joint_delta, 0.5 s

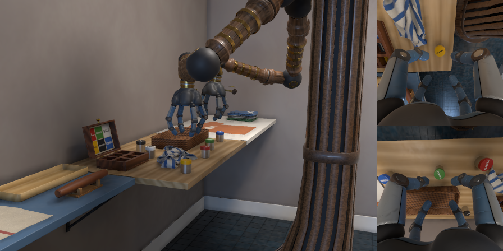R joints 87 40 -106 124 36 -101 -8, 509 -293 182, 12 0 -99, 72 69 8, 79, tips 0 -50 179, 50 0 179, 0 49 179, -49 0 179. L joints 67 56 -114 127 49 -94 110, 456 190 181, 0 0 -100, -72 -69 0, 79, tips 0 49 179, 50 0 179, 0 -50 179, -50 0 179. Torso joints 572. Base. Camera -209 1913 494, 35 -92 -16, -93 -36 1

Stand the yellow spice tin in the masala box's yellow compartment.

R496502506505504493503501t500500500i500500500m500501500r499500500 L498502506505506494502501t500500500i500500500m500500500r500500500 T449 B500500500
